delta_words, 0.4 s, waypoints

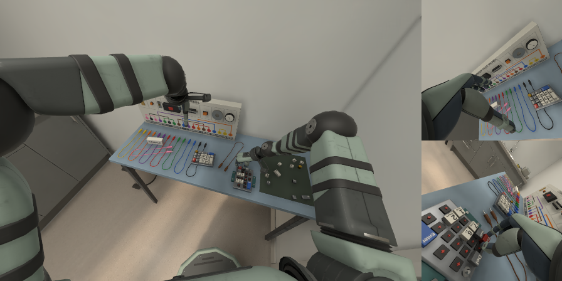R 158 648 408, -1 100 1, -95 -1 32, 6, tips 12 26 105, 13 53 106, 5 37 58, -8 35 51. L -93 324 428, 0 100 0, 13 0 -99, 81, tips 13 10 103, 18 -89 104, 3 -89 105, -11 -90 102. Base. Camera 685, 0 73 68, 100 0 0

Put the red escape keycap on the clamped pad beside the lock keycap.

R right 1 up 3 open 6t500495499i500505499m500500501r500500500 L right 0 tipaway 0 B500500500
